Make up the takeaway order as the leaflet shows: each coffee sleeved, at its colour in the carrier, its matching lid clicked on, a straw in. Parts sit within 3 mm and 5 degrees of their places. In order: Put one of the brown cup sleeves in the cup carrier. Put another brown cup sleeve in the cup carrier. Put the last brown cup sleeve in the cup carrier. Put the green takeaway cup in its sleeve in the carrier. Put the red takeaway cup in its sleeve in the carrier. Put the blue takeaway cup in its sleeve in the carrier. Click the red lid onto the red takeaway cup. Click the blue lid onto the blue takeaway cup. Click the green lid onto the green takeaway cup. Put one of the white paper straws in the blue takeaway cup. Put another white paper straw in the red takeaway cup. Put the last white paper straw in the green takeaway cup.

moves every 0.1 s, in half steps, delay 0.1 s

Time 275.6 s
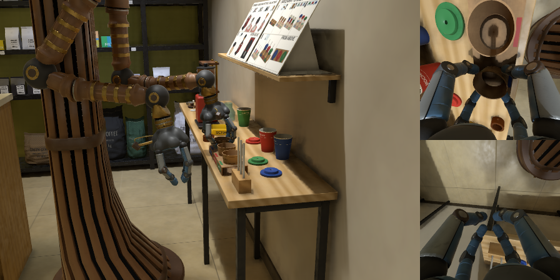C516 R472628583523596485558499581025t500478679i523500679m500523679r477500679e355540611 L513628698524597504444517419076t500549678i548501678m500453678r452501678e400563736

hold
Lm500498501
Lr499499501
hold
L498498501
L498494501i501500501
L498482501
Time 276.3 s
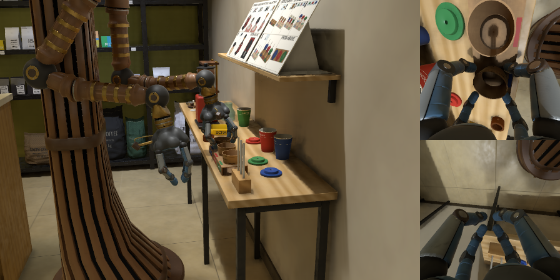C516 R472628583523596485558499581025t500478679i523500679m500523679r477500679e355540611 L513628698524597504444517419089t500554678i554500678m500445679r445500679e400563736

L496470501
L488466504498500501500
L478466511497502502500
L468470527496502501500e468498525
L463474545494502499500
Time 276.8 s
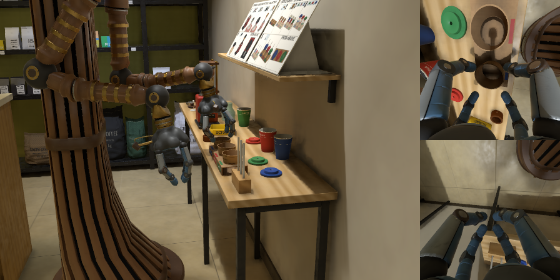C516 R472628583523596485558499581025t500478679i523500679m500523679r477500679e355540611 L509620700524597502443515419089t500554678i555500679m500445679r445500679e398563737

L472484561493502497500
L488492577495500496500
L503502581
L514508576498500497500
L514510558
